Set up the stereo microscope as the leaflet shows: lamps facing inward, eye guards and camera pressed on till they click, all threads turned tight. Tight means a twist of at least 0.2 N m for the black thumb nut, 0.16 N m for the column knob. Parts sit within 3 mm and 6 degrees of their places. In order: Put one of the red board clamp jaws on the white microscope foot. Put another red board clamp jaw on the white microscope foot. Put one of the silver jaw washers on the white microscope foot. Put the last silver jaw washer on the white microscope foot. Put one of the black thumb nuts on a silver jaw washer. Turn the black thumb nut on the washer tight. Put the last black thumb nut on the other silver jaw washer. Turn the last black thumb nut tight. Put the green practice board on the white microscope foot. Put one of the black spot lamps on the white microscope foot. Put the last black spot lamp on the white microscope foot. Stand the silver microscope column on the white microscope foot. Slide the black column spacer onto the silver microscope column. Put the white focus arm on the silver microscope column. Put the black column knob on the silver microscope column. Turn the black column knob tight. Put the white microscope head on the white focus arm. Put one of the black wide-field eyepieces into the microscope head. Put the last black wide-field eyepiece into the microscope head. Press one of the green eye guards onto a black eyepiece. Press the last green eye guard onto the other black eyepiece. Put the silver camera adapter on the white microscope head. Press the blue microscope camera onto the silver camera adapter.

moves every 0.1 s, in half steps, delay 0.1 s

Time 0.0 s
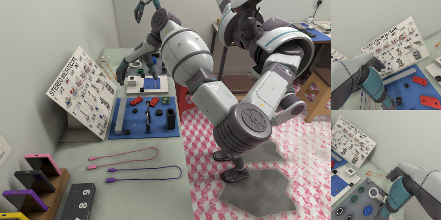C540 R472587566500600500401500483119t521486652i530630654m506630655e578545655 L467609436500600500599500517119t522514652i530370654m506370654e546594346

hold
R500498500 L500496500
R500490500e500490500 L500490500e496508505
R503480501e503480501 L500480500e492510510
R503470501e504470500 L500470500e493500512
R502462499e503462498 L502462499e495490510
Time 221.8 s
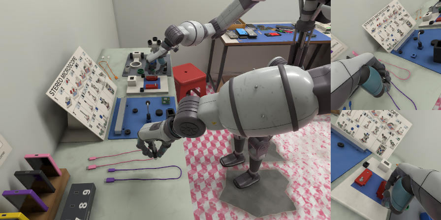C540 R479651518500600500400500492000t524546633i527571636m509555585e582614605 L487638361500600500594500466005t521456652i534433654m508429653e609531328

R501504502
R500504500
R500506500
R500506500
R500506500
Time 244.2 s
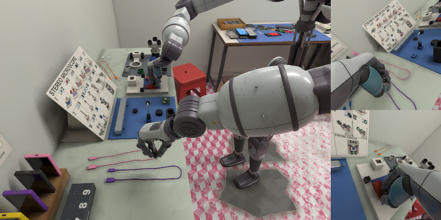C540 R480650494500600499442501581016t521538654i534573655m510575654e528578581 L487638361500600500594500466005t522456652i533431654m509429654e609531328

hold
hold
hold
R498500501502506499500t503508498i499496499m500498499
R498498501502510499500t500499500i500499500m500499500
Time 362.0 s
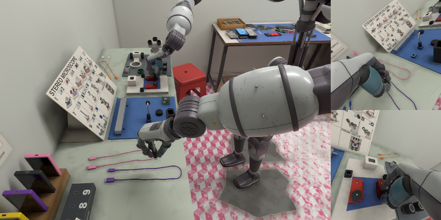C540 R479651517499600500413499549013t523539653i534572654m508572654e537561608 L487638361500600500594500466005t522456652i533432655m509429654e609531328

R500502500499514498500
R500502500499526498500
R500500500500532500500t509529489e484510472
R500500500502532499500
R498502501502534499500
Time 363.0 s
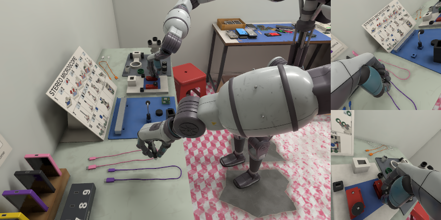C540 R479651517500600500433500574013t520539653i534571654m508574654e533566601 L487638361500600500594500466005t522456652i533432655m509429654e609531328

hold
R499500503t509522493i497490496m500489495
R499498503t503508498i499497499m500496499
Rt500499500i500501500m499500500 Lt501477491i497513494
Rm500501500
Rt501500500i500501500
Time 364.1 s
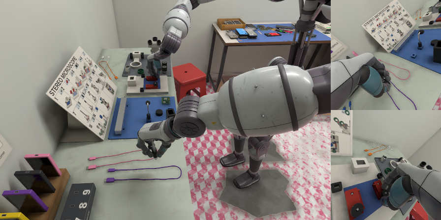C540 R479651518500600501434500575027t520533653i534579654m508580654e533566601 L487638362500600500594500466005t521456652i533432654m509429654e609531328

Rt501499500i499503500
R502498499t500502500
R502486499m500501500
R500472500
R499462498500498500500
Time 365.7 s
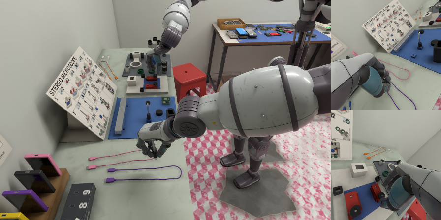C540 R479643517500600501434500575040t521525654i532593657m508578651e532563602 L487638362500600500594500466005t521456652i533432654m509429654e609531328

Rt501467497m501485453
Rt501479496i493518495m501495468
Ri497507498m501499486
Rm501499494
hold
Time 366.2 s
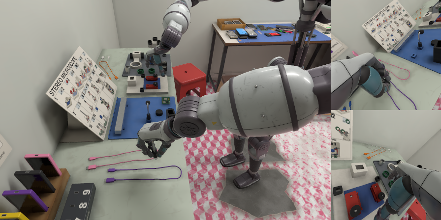C540 R479643517500600501434500575085t522486652i522630653m509554594e532563602 L487638362500600500594500466005t521456652i533432654m509429654e609531328

hold
R504492483500490500500t500509502i500497501
R511484465500480500500t500512502i500494502
R518488446500472500500t500514501i500491501
R524502433500468500500t500512500i500490501e486504474
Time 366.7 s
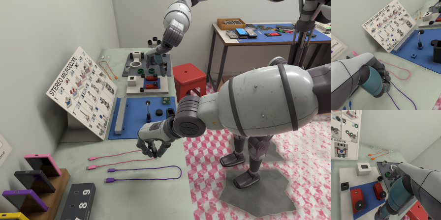C540 R481641511500600501425500566070t522498654i522623655m509555593e531562600 L487638362500600500594500466005t521456652i533432654m509429654e609531328

R524512426500466500500t500510500i500490500e482506469
R522512427498464501500t499510500i499490500e485508469
R525516427497464499500t500509498i500490500e486512471
R525518427497464499500t501510491i500490496e488512470
R525520427498464501500t502511484i501490491e488514467
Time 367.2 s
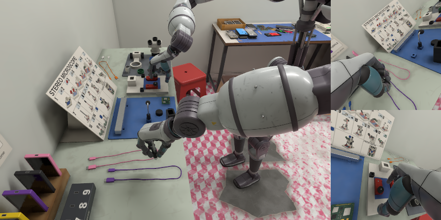C540 R486645493500600500409500541048t522513652i522607655m509555593e527564593 L487638362500600500594500466005t521456652i533432654m509429654e609531328

R523522428498466501500t502508484i502490486e488512467
R524528430499466498500i501496492
R522528434499464498500i501496492 Lt503477491i498512495
R520528442498468501500t499500499i501498495
R515528453498474501500t499500500e493510478 Lm499514493
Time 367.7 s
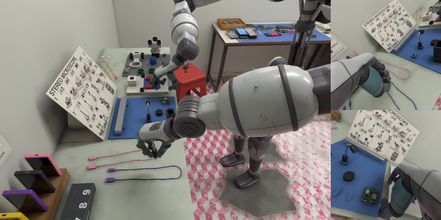C540 R492651474500600501401500510031t524523635i524594639m509555593e524568584 L487638361500600500594500466005t521456652i534432654m509429654e609531328

R511526469497480499500e496506486
R506520480497486499500t501500500e498504494
R504516491498492501500t501500500
R501508494498496501500
hold
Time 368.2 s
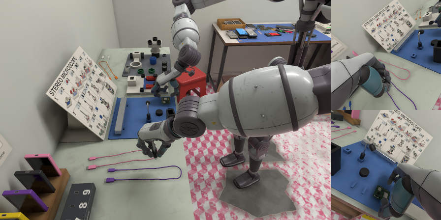C540 R495657468500600500400500496031t524523635i524594637m509555593e523570580 L487638362500600500594500466005t522456652i534432654m510429654e609531328

R500500500
hold
hold
R500514500
R500528500502502499500
R501534502
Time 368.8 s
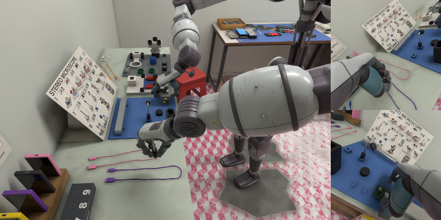C540 R495660467500600500400500496031t524523635i524594637m509555593e524572579 L487638362500600500594500466005t522456652i534432654m510429654e609531328

R500526500
R500516500
hold
hold
hold
Rt500501498i500498498
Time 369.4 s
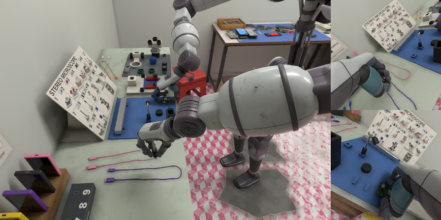C540 R495664468500600501400500497031t524523635i524594637m509555593e524574578 L487638362500600500594500466005t522456652i534432654m510429654e609531328

Rt500505498i501495498
hold
Ri500496500
Ri500495500
Ri500499500m500500499
Rt500503499i500498499m500500497
Rt501505499i501496498m500499496
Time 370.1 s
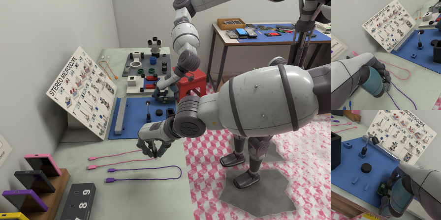C540 R495664468500600501400500497024t524527633i525588635m509555593e524574579 L487638362500600500594500466005t522456652i534432654m510429654e609531328

Rm500500496
Rm500500496
R500500500t500503500i500497500m500500496
R500494500m500500496
R499484503e498488504
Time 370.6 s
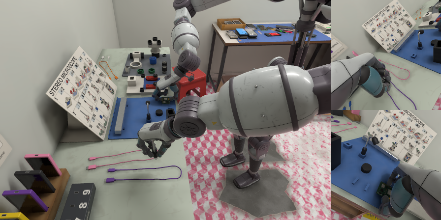C540 R495663468500600501400500497022t524529633i525587635m509554586e524574579 L487638362500600500594500466005t522456652i534432654m510429654e609531328

R491470513e496476517
R481458529498500501500e500466533
R471454554t500506498i501495498m500500498e509460556
R461452572498500501500i501494498m500500497e517454572
R454456584498498501500m500500497e525454579
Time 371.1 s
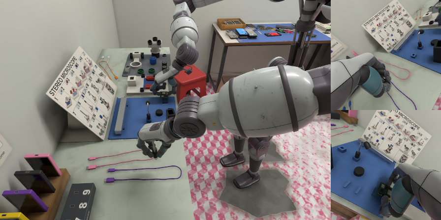C540 R491655474499600500400499497022t524529634i525587635m509555584e525568585 L487638361500600500594500466005t522456652i534432654m510429654e609531328

R453470590t500503499i500497499m500501498e531458578
R450478589498500501500m500501500e533462574
R451486586m500500502e536466567
R461508577498500501500e532480553
R468520561e526490538
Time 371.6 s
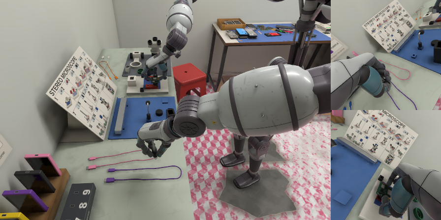C540 R477648499498600499400498496022t524529633i525587635m509555582e534556608 L487638362500600500594500466005t522456652i534432654m510429654e609531328

R478532540e515502519
R487530520e507506507
R495524508
R498512501499500503500m500500501
hold
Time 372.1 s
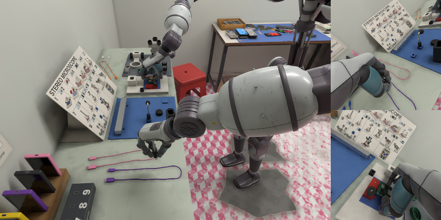C540 R473654506498600498400498496021t524529633i525587635m509555583e536557610 L487638362500600500594500466005t522456652i534432654m510429654e609531328

hold
hold
hold
R501508502497502502500 Lt504477491
R503514501494502506500
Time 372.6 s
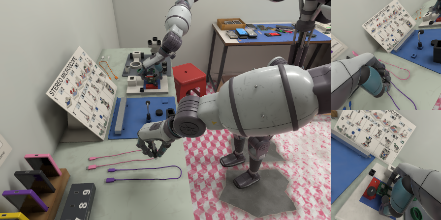C540 R473655506496600497400496496021t524529633i525587635m509555584e537557610 L487638362500600500594500466005t522456652i534432654m510429654e609531328

R503514501496502505500
R500508500
R501504502
R503504505
R503504505
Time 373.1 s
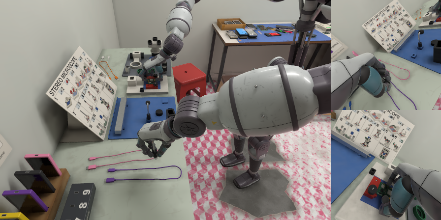C540 R474657507494600496400494497021t524529633i525587635m509555584e538559611 L487638362500600500594500466005t522456652i534432654m510429654e609531328

R505502504502500499500
R504502502502500496500
R501504502502500496500
R500504500502500496500
R500506500503500498500
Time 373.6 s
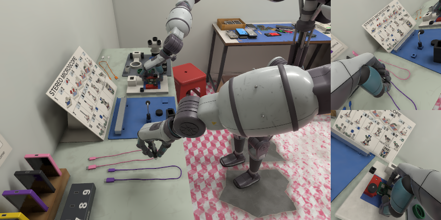C540 R474658507496600497400496497021t524530633i525587635m509555584e537559611 L487638361500600500594500466005t522456652i534432654m510429654e609531328

R497504499
hold
hold
hold
Rt500502500i500498500
R499500498t501500500i500499500
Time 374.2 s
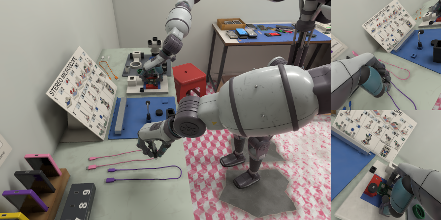C540 R474659507497600498400497497021t524529633i525587635m509555584e537559610 L487638362500600500594500466005t522456652i534432654m510429654e609531328

Rt500499500i500501500
hold
Rt500498500i500502500
Rt500498500i500502500
Rt500494502i499505502
Rt500495502i499504501m500499505
Rm500499507
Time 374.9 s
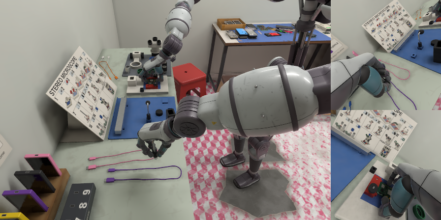C540 R474659507497600498400497497028t524524634i524592636m509555584e537559609 L487638362500600500594500466005t522456652i534432654m510429654e609531328

Ri500501500m500500507
hold
Rm500500502
hold
Rm500500501
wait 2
R500480500
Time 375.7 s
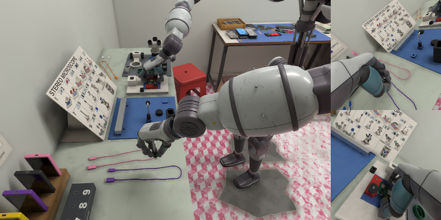C540 R474659507497600498400497497031t524523635i524593636m509554592e537559609 L487638362500600500594500466005t522456652i534432654m510429654e609531328

R501460502e499476510
R498448501
R500454500
R500472500
hold
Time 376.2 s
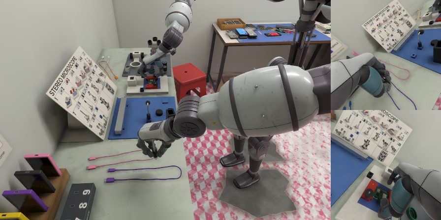C540 R474648507496600498400496497031t524522635i524593636m509554593e537555612 L487638362500600500594500466005t522456652i534432654m510429654e609531328

hold
hold
hold
Rt500498504i500504506m499500505
Rt500489513i502516515m498502524
Rt499475517i504527516m498527550
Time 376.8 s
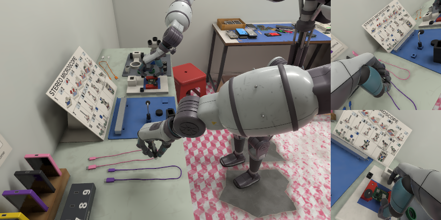C540 R474648507497600498400497497034t524521638i524597641m508554596e537554612 L487638362500600500594500466005t522456652i534432654m510429654e609531328

Rt498469512i505525510m501567553
Rt499478504i507517502m502564534
Rt499490499i506507500m502545510
Rt499496499i504504499m501520500
hold
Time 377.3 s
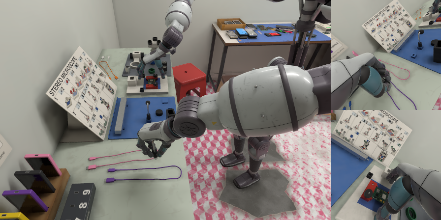C540 R474648507497600498400497497115t523489653i532628654m509621655e537554612 L487638362500600500594500466005t522456652i534432654m510429654e609531328

hold
hold
R500492496502490499500t500506501i501500500m500498500
R500484488502480499500t500509501i500497500m500495500
R499480477503470501500t500511501i500494500m500492500
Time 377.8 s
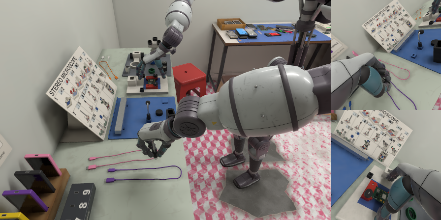C540 R474648507497600499400497495119t522488652i533625655m509630655e537554612 L487638362500600500594500466005t522456652i534432654m510429654e609531328

R501480468503464501500t500511500i500493499m500490500
R499482465503460501500t500511500m500489500e492480495
R499484465503460501500t499511500i500495499m500489500e490478495
R500484462503460501500t499510500i500493499m500489500e487480491
R502488463503462501500t500511500i500491500m500489500e486484490
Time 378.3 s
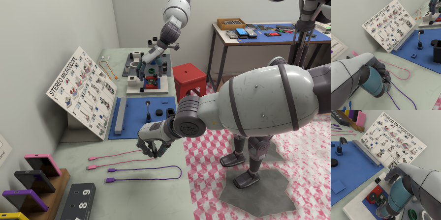C540 R474643499496600501407497463088t522506653i533615655m509614654e535549611 L487638362500600500594500466005t522456652i534432654m510429654e609531328

R498484463501462502500t500511500i500490500m500489500
R498486463501460502500t500510500i500490500m500489500
R500488462501460502500t500509500i500489500m500489500
R501488461501462502500t500508500i500489500m500489500
R501488461503462501500t500508500i500489500m500490500
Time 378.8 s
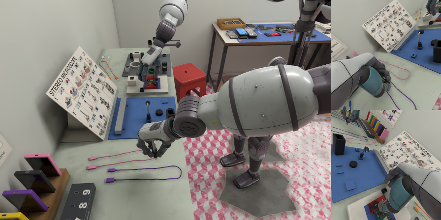C540 R474639488494600502429497429053t521523653i533597655m509595655e530544606 L487638362500600500594500466005t522456652i534432654m510429654e609531328

R502488463503460501500t500509500i500489500
R500488462501460502500t500502500i500495500m500495500e476466470
R501490464501462502500t500503500i500495500m500496500e474466467
R500490462501462502500i500498500m500498500e475468464
R502494463501460502500t501506499i500496499m500498499e474474462 Lt502477491m498515492
